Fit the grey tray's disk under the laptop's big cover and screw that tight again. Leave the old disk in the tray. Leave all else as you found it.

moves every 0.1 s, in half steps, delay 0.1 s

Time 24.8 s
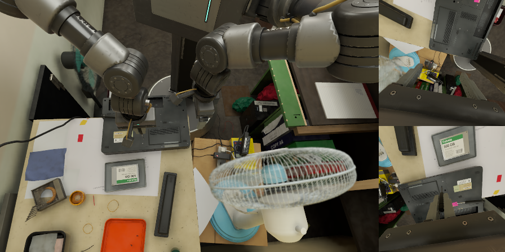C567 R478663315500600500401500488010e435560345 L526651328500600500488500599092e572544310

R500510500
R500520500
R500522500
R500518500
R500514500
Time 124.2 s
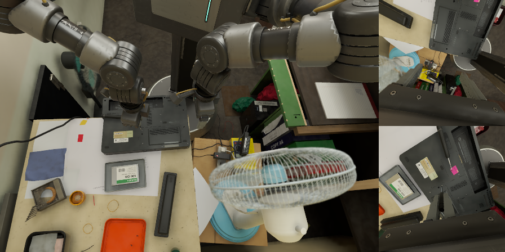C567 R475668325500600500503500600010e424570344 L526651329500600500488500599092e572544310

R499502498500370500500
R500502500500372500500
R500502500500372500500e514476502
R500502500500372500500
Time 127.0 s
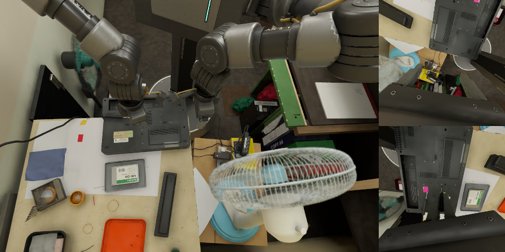C567 R475663325500600500542500409010e434552348 L526651328500600500488500599092e572544310

hold
R491502495502526490500 L481514497
R483504492505554482500 L462526493
R475508489508568479500 L449534490
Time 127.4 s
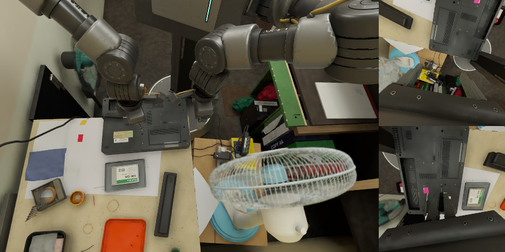C567 R474663325503600501532500405010e432553348 L524653328500600500488500599092e570545310

R475510487508568479500 L449532488
R479508488511566480500 L454534490
R482504489513566481500 L456532491
R482504489518564481500 L455532492
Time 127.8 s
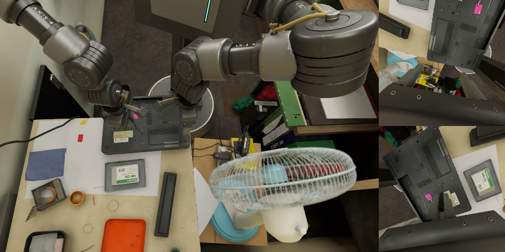C567 R469665322520598503480507402010e412562351 L513660326501600500488500599092e558553307

R479506488520564480500 L452532491
R477508488521564479500 L452534491
R477506488522564481500e447536524 L452532491
R480506489525562482500 L454532490
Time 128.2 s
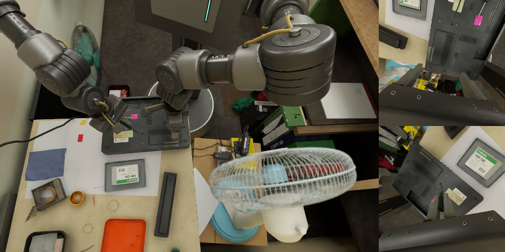C567 R465666320534594505445523420010e403569354 L504666324501600500488500599092e551558307

R482504489529562482500 L454532490e455524507
R480504489531560482500 L454532490
R479504488534558483500 L454532490
R481506491530550484500 L459530492
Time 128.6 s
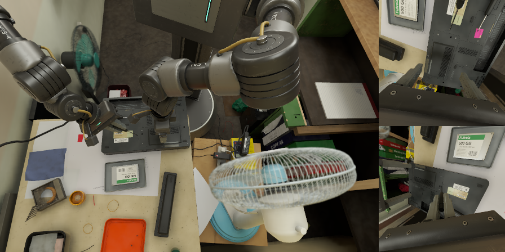C567 R460667317549587506421547462010e392579360 L494674322501600501488500599092e540565308

R485504491527542488500 L464526492
R489502494520530491500 L472520495
R494500496513520494500 L478514495
R497500497505510498500 L486510498
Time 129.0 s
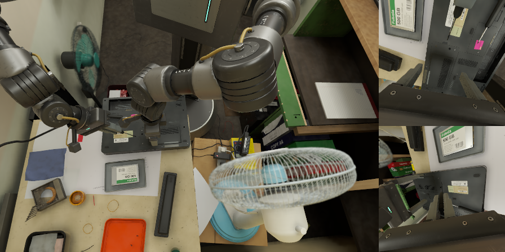C567 R458668316556582507418557488010e389584362 L487678320500600500488500599092e535570309

L490506498
L496504500
hold
hold
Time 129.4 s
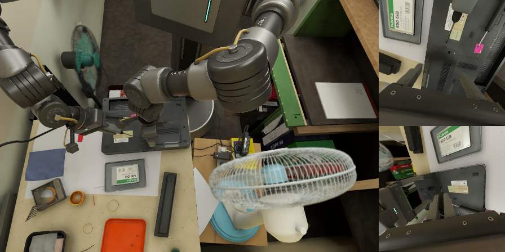C567 R458668315557582507418557490010e388585362 L486679320500600500488500599092e533571309

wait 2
R506510499 L502516499
R511518500 L504534500
R513522501 L503542501
R508516499 L500538500
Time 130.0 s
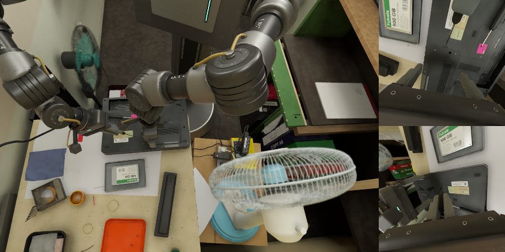C567 R459670316557582507419557490010e389586361 L487683320500600500488500599092e533574309

R505512502 L498530501
R503510503 L500522500
R503508501 L500516500499500503500
R502508499 L500512500
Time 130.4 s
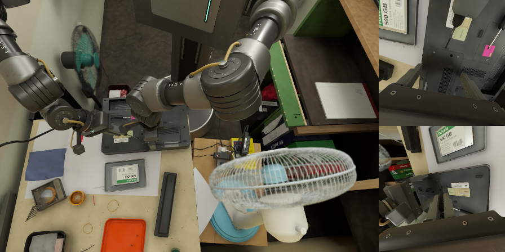C567 R460673316557582507419557490010e390588361 L486689320500600500488500599092e532580308

R502506499
L500502500
R504504500 Le494492505
R507504501
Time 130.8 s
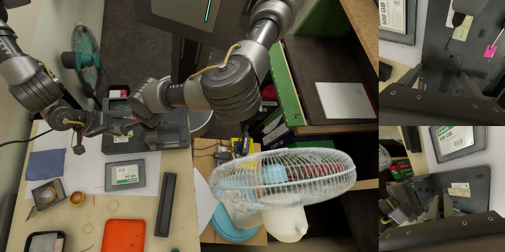C567 R460673316557582507419558490010e390588361 L486690320499600500488500599092e532581308

R509504500
R509506500
R509504500
hold
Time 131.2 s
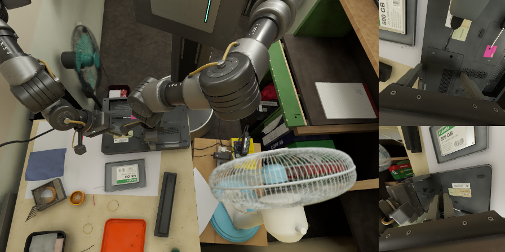C567 R461673316557582507418557490010e390588360 L486690320499600500488500599092e532579309

R507502501 L502500499
R507500501
R507496501 L502502499
R507494501
